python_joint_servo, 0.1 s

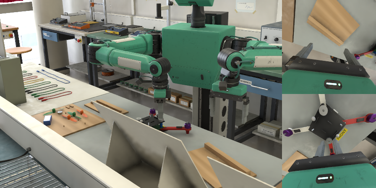R joints 93 11 -92 99 -88 88 -33, 510 61 91, 0 0 -100, -86 -50 0, 30. L joints 105 63 -97 102 98 -95 -143, 564 384 171, 0 0 -100, -3 -100 0, 110. Torso joints 594. Base. Camera 1688 825 680, -76 -56 -33, -58 81 -4
right.servo_j([1.625, 0.199, -1.611, 1.720, -1.529, 1.531, -0.580])
right.gripper.move(0.030)
left.servo_j([1.837, 1.104, -1.685, 1.787, 1.708, -1.666, -2.493])
left.gripper.move(0.110)
torso.move(0.594)
base.move(0.000, 0.000, 0.000)

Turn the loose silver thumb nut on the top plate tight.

right.servo_j([1.616, 0.200, -1.601, 1.720, -1.534, 1.541, -1.078])
